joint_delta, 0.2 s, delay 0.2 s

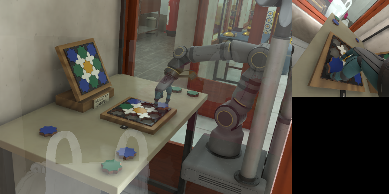R joints 12 -23 7 130 42 67 -87, 323 90 47, -1 0 -100, 39 92 0, 30, tips 13 10 104, 13 67 105, 5 38 53. Torso joints 338. Base. Camera -100 1164 533, 39 -84 -37, -89 -45 8

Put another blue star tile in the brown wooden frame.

R500496497511501492489485t501508499i501492499m500500500
